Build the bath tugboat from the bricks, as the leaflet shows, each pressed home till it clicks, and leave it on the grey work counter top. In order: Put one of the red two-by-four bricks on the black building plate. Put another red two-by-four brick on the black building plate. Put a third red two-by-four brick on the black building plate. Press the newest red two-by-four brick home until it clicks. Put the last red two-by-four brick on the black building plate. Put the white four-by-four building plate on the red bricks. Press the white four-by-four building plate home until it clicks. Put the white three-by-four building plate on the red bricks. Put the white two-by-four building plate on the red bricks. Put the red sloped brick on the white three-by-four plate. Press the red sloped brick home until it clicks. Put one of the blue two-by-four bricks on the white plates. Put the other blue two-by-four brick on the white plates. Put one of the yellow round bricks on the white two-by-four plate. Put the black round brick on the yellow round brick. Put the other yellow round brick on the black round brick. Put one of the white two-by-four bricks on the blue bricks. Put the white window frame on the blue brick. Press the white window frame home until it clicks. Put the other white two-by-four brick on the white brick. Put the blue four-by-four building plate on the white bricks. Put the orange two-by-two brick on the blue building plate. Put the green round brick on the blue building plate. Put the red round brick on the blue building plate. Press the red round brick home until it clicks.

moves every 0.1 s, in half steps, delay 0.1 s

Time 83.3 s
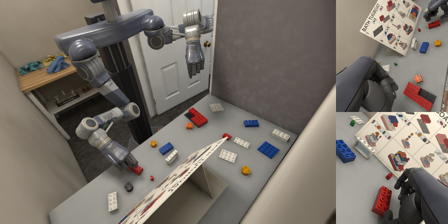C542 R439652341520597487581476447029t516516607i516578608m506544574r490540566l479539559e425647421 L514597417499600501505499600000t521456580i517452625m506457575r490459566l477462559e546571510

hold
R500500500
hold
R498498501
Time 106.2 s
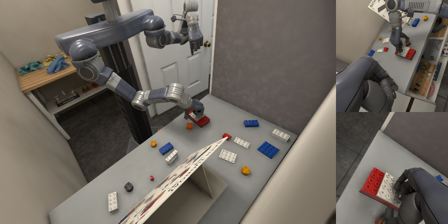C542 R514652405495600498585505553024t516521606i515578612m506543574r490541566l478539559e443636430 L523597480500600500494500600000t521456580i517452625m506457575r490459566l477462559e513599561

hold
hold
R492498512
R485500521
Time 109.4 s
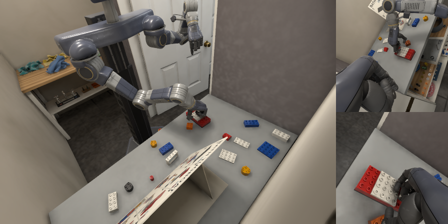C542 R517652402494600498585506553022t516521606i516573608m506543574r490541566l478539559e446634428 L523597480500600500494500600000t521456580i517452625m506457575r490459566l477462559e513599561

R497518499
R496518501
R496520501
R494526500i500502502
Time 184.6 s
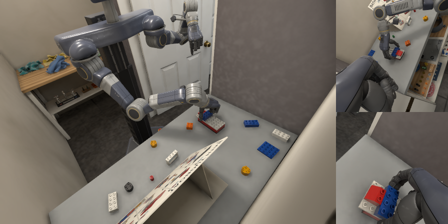C542 R532650404499600501579501561073t515500624i524589626m507588625r490540559l478540553e445627401 L523597480500600500494500600000t521456580i517452625m506457575r490459566l477462559e513599561

R498496501t500502500m500501500l501499504
R498484501r500500502l500500502
R496474501t500501500r500500502
R496480501l500500501
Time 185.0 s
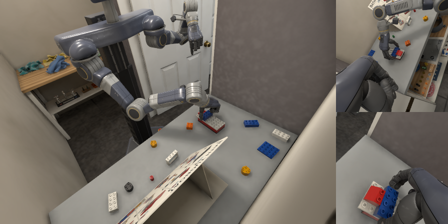C542 R532649405499600501579501561072t515503624i524590625m507589625r490540564l478539558e445626401 L523597480500600500494500600000t521456580i517452625m506457575r490459566l477462559e513599561

hold
hold
hold
R497486499
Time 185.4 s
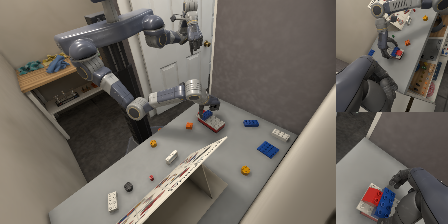C542 R532647405499600501579501561071t515503624i524590625m507590625r490540566l478539559e446626401 L523597480500600500494500600000t521456580i517452625m506457575r490459566l477462559e513599561

R496472500
R496464500
R496464500
R496478501
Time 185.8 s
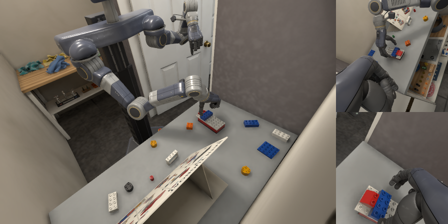C542 R532641405499600501579500561071t515503624i524590625m507590625r490540566l478539559e447624400 L523597480500600500494500600000t521456580i517452625m506457575r490459566l477462559e513599561

R498492501
hold
hold
hold
L496494500e499492503
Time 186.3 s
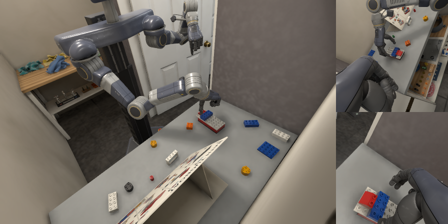C542 R532639405499600501579501561071t515503624i524590625m507590625r490540566l478539559e448623400 L523597480500600500494500600000t521456580i517452625m506457575r490459566l477462559e513599561

Re498492501 L496488500e499484503
Re497488503 L498482501e500480500
R497502499e495484504 L498474501e500476500
Re493480503 L496468501e502470499
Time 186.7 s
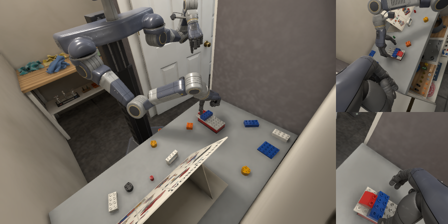C542 R532639405499600501579501561071t515503624i524590625m507590625r490540566l478539559e447621400 L523594480500600500494500600000t521456580i517452625m506457575r490459566l477462559e513596561

Re491476504 L496466500e502466499
Re491474506 L496464500e501464497
Re491472506 L496460500e501462497
R496500501e491472506 L498460501e502462499
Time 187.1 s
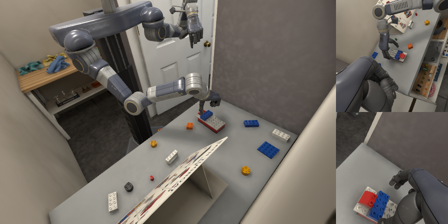C542 R532639404499600501579501561071t515503624i524590625m507590625r490540566l478539559e445617401 L523586480500600500494500600000t521456580i517452625m506457575r490459566l477462559e513589561

Re493474505 L498462501e502464499
Re493474505 L496466500e502466499
Re495476504 L496470500e502470499
R497496499e497480503 L496476501e502476499
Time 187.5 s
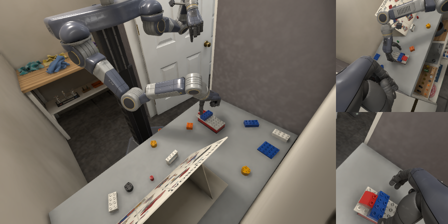C542 R532639405499600501579501561071t515503624i524590625m507590625r490540566l478539559e443611402 L523578480500600500494500600000t521456580i517452625m506457575r490459566l477462559e513580561

Re499486503 L498482501e502484499
L497488499e502490499
R496498501 L496496500
hold
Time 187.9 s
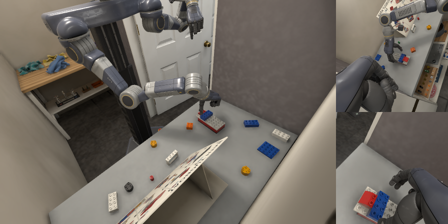C542 R532639405499600501579501561071t515503624i524590625m507590625r490540566l478539559e443608403 L523575480500600500494500600000t521456580i517452625m506457575r490459566l477462559e513577561

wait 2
R496498500
R492498497 B501501502
R486498492500502500500 B502503504
R481498490 B503504506
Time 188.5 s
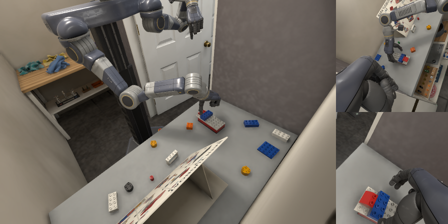C542 R532639405499600501579501561071t515503624i524590625m507590625r490540566l478539559e442608403 L523575481500600500494500600000t521456580i517452625m506457575r490459566l477462559e513577561

R478500487500504500500 B504505508
R472498483500504500500 L498498501 B505506510
R466498479500504500500 B506508511
R461500479500504500500 B507509513
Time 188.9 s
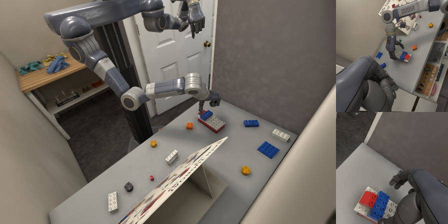C542 R532639405499600501579500561071t515503624i524590625m507590625r490540566l478539559e443611403 L526575483500600500491500600000t521456580i517452625m506457575r490459566l477462559e514577564

R458498476500506500500 B508510515
R454498475500506500500 B508510516
R450500472501506502500 B509511516
R450500470501508502500 B509512517
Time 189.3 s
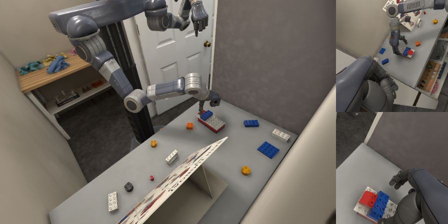C542 R532639405499600501579500562071t515503624i524590625m507590625r490540566l478539559e446617405 L532575489500600500486500599000t521456580i517452625m506457575r490459566l477462559e516577570

R449498469500508500500 B510512519
R447498469500508500500 B510512519
R445498470498506501500 B510512519
R446500467498506501500 B509513519
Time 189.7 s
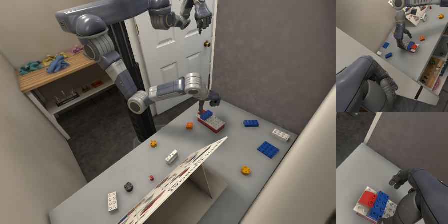C542 R532639405499600501579500561071t515503624i524590625m507590625r490540566l478539559e449620407 L537575496500600500481500598000t521456580i517452625m506457575r490459566l477462559e517577574

R447500469500508500500 B509512519
R448498471501508502500 B509512518
R452498472501506502500 B509511517
R455500473500506500500 B509511516
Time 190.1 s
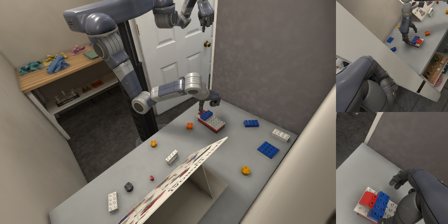C542 R532639405499600500579501561071t515503624i524590625m507590625r490540566l478539559e453625411 L544575504500600500475501597000t521456580i517452625m506457575r490459566l477462559e518577582

R457500474500506500500 B508510515
R461500477500504500500 B507509514
R464498480500504500500 B507508512
R467498483500504500500 B506507510
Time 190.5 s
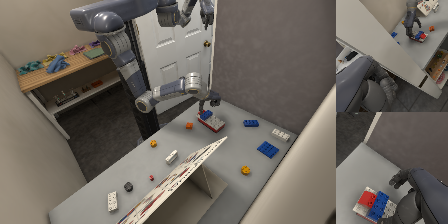C542 R533639405499600500579501562071t515503624i524590625m507590625r490540566l478539559e455626414 L548575510500600500471500596000t521456580i517452625m506457575r490459566l477462559e519577586

R474500484 B504506508
R480500488501502502500 B503504507
R486498492500502500500 B503503505
R491498495 B502502503
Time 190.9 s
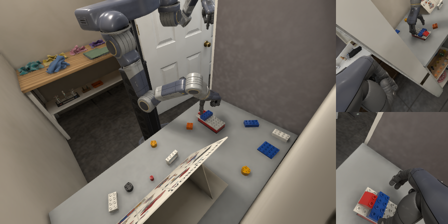C542 R533639405498600501578501562071t515503624i524590625m507590625r490540566l478539559e458627416 L550575513500600500469500595000t521456580i517452625m506457575r490459566l477462559e519577589

hold
hold
R496500500
hold
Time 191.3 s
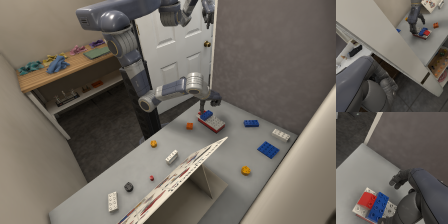C542 R533639405499600501578501562071t515503624i524590625m507590625r490540566l478539559e458627416 L551575514500600500468500595000t521456580i517452625m506457575r490459566l477462559e520577589

hold
hold
R517490493500514500500
R538482487500526500500
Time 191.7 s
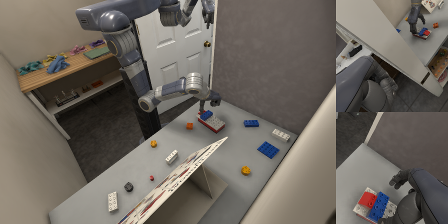C542 R533639405499600501579501561071t515503624i524590625m507590625r490540566l478539559e458627416 L551575514500600500468500595000t521456580i517452625m506457575r490459566l477462559e520577589

R561488480499532498500
R580500475499536498500t500498500i500503500m499503500
R594508472499536498500
R600514469499534498500t500498500
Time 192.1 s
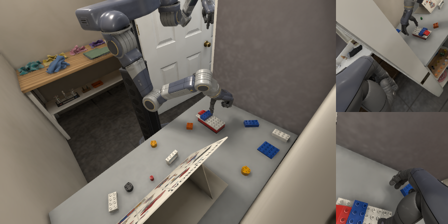C542 R549638400499600501592501539074t515502624i524592626m506591625r490540566l478539559e465625413 L551575514501600500468500595000t521456580i517452625m506457575r490459566l477462559e520577589

R600520469499532498500m500501500
R598526470499532498500
R592530472499534498500
R585532475499536496500
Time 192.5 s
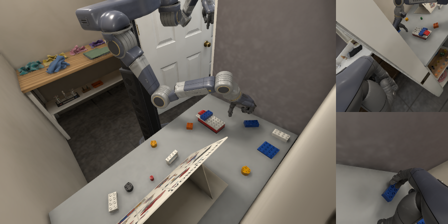C542 R571643393499600501599501515076t515501624i524593625m506593625r490540566l478539559e477618410 L551575514501600500468500595000t521456580i517452625m506457575r490459566l477462559e520577589

R567538480499536496500
R546538486497530497500
R522524491497518499500
R505506496499506498500
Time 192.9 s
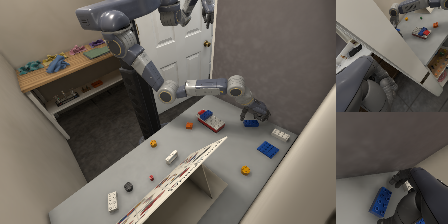C542 R585651389499600500600501491076t515501624i524593625m506593625r490540566l478539559e485613411 L551575514500600500468500595000t521456580i517452625m506457575r490459566l477462559e519577589

hold
hold
R497514503500498500500
R498528505500496500500
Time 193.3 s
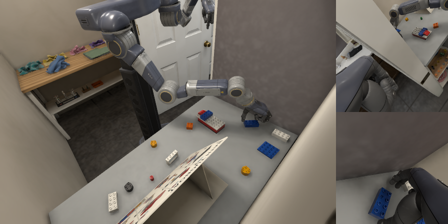C542 R585651389500600500599500490076t515501624i524593625m506593625r490540566l478539559e486613411 L551575514501600500468500595000t521456580i517452625m506457575r490459566l477462559e519577589

R497530503
R496520501
R496510501499500498500
hold
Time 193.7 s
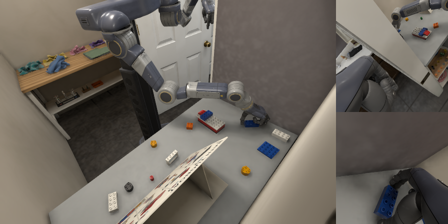C542 R585657390500600500600500492076t515501624i524593625m506593625r490540566l478539559e485614411 L551575514500600500468500595000t521456580i517452625m506457575r490459566l477462559e519577589

hold
Rt500505500i500496500m500496500
Rt500506500m500495500
Ri500496500m500495500
Rt500505500i500495500m500495500
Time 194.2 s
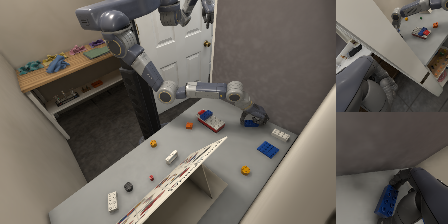C542 R585657390500600500600500492070t515505624i524590625m506589625r490540566l478539559e485614412 L551575514500600500468500595000t521456580i517452625m506457575r490459566l477462559e519577589

R497498499t500505500m500495500
Rt500505500i500495500m500495500
Rt500499500i500495500m501500500
R497498499t500501500i500499500m500499500
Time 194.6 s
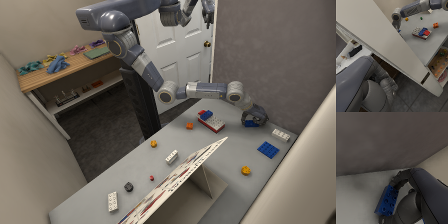C542 R585657390500600500600500492061t515509624i524585625m506584625r490540566l478539559e485614412 L551575514500600500468500595000t521456580i517452625m506457575r490459566l477462559e519577589

Rt501518499i499494500m500493499r500501499l501500499
Rt502534494i499487499m499485497r500500497l501500497
Rt503543489i499480497m499479495
Ri499479497r500500497l501500497
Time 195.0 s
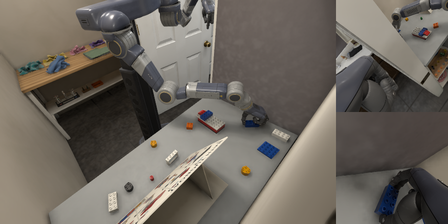C542 R585657390500600500600500492058t515511624i523584626m506584625r490540564l479539558e485614411 L551575514500600500468500595000t521456580i517452625m506457575r490459566l477462559e519577589

Rt503541488i498477496m500477494r500500497l501501498
Rl501501498
Rr500500497l500500498
R497496499
R496478500t503542488i499478497r500501497l500500498
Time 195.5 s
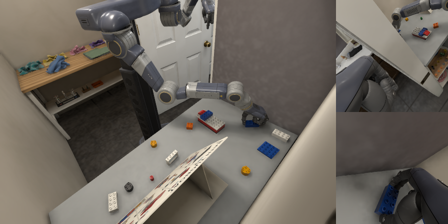C542 R585657390500600500600500492057t515511624i523583625m506584625r490540560l479540554e485614411 L551575514500600500468500595000t521456580i517452625m506457575r490459566l477462559e519577589

R492460501500496500500
R475452503500484500500
R457452504500474500500r500501499l500501499
R436458508500468500500
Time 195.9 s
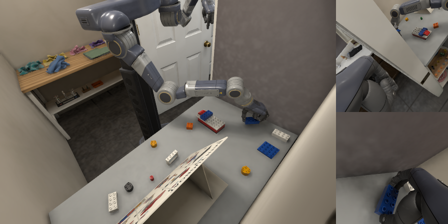C542 R583650390501600500600499497057t515511624i524583625m507584625r490541558l479540553e484614411 L551575514500600500468500595000t521456580i517452625m506457575r490459566l477462559e519577589

R423464511501466502500
R411470514501468502500r499501499l500501499
R406476513501468502500
R404484514501468502500
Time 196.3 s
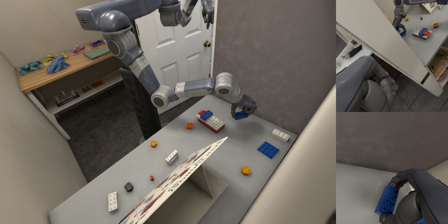C542 R567642393501600499598499521057t515511624i524583625m507584625r490542557l478541552e475619410 L551575514500600500468500595000t521456580i517452625m506457575r490459566l477462559e519577589

R404490514503468501500
R410494512503466501500
R418500511501466502500
R436508508501468502500
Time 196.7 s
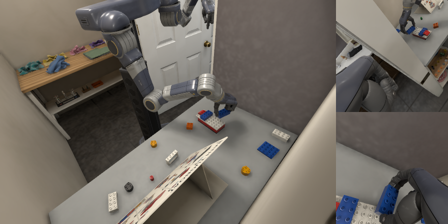C542 R545639396501600500588499548057t515511624i524583625m507584625r490542556l478542551e463625412 L551575514500600500468500595000t521456580i517452625m506457575r490459566l477462559e520577589

R455512507501472502500
R475508503501484502500
R490502502
hold
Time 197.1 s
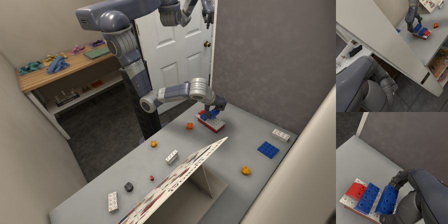C542 R537641398501600500579500561057t515511624i524583625m507584625r490542556l478542551e461626413 L551575514500600500468500595000t521456580i517452625m506457575r490459566l477462559e520577589

R497500499500500500500
hold
R497502499
R495516498t505542488r500501499
R492530497
